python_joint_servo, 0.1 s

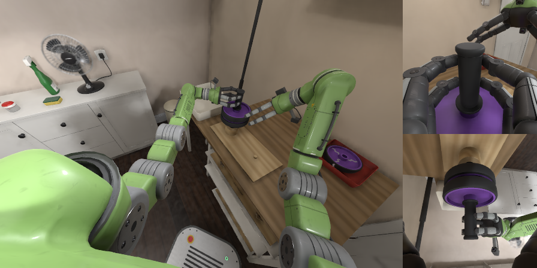R joints -3 38 36 67 95 -147 -67, 654 -34 251, 31 56 -77, -87 48 0, 126, tips 19 -101 127, 18 102 129, -18 102 128, -18 -102 129. L joints 12 47 27 25 126 -111 44, 715 81 255, 19 -98 0, -98 -19 -2, 25, tips 19 20 146, 18 -21 145, -18 -21 145, -18 20 145. Torso joints 571. Base. Camera 103 30 637, 62 25 -75, 38 -92 0
right.servo_j([-0.046, 0.655, 0.632, 1.166, 1.661, -2.562, -1.166])
right.gripper.move(0.126)
right.move_thumb(0.019, -0.101, 0.127)
right.move_index(0.018, 0.102, 0.129)
right.move_middle(-0.018, 0.102, 0.128)
right.move_ring(-0.018, -0.102, 0.129)
left.servo_j([0.217, 0.813, 0.465, 0.438, 2.205, -1.945, 0.762])
left.gripper.move(0.025)
left.move_thumb(0.019, 0.020, 0.146)
left.move_index(0.018, -0.021, 0.145)
left.move_middle(-0.018, -0.021, 0.145)
left.move_ring(-0.018, 0.020, 0.145)
torso.move(0.571)
base.move(0.000, 0.000, 0.000)

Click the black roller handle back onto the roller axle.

right.servo_j([-0.046, 0.660, 0.629, 1.162, 1.660, -2.561, -1.166])
right.move_thumb(0.019, -0.101, 0.126)
right.move_index(0.018, 0.103, 0.128)
right.move_middle(-0.018, 0.102, 0.129)
left.servo_j([0.216, 0.812, 0.473, 0.436, 2.194, -1.949, 0.782])
left.gripper.move(0.010)
left.move_thumb(0.018, -0.011, 0.129)
left.move_index(0.018, 0.021, 0.120)
left.move_middle(-0.018, 0.021, 0.120)
left.move_ring(-0.018, -0.022, 0.119)
torso.move(0.570)
